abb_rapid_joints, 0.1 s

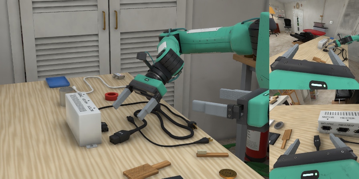R joints 74 51 -83 130 -146 58 59, 567 -99 958, 69 43 -58, 53 -85 0, 110. L joints -11 52 37 139 -80 48 -20, 447 311 1127, 71 -70 -7, -70 -71 -7, 110. Torso joints 578. Base. Camera 711 1058 1400, -13 -94 -31, -99 14 0
T_ROB_R: MoveAbsJ [74.1,50.8,-82.7,130.4,-145.7,57.9,59.3], vmax, fine, tool0;
T_ROB_R: g_MoveTo 109.8;
T_ROB_L: MoveAbsJ [-10.9,51.6,36.7,139.4,-80.3,47.9,-20.4], vmax, fine, tool0;
T_ROB_L: g_MoveTo 110.0;
Set_torso [578.2];
Set_base [0.0,0.0,0.0];

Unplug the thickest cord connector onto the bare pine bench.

T_ROB_R: MoveAbsJ [77.1,51.5,-81.4,131.8,-141.2,59.5,58.5], vmax, fine, tool0;
T_ROB_L: MoveAbsJ [-10.9,51.7,36.6,139.4,-80.3,47.8,-20.4], vmax, fine, tool0;
